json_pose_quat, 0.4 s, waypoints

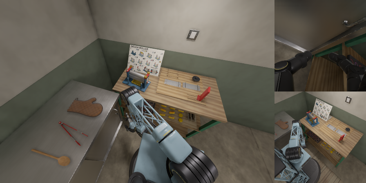R 349 472 525, 29 79 -54, 80 11 59, 44, tips 0 -34 176, 30 125 157, 0 33 178, -30 120 161. Base. Head 17 52. Camera 12 247 1650, 59 17 -79, 29 -96 1
{"arm": {"position": [0.349, 0.472, 0.525], "rotation": [0.103, -0.475, -0.738, -0.469], "gripper": 0.044, "thumb": [0.000, -0.034, 0.176], "index": [0.030, 0.125, 0.157], "middle": [0.000, 0.033, 0.178], "ring": [-0.030, 0.120, 0.161]}, "base": [0.000, 0.000, 0.000], "head": [0.289, 0.901]}

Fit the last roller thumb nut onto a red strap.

{"arm": {"position": [0.350, 0.472, 0.504], "rotation": [0.103, -0.475, -0.737, -0.469], "thumb": [0.000, -0.035, 0.176], "index": [0.030, 0.124, 0.157], "ring": [-0.030, 0.125, 0.156]}, "head": [0.287, 0.901]}
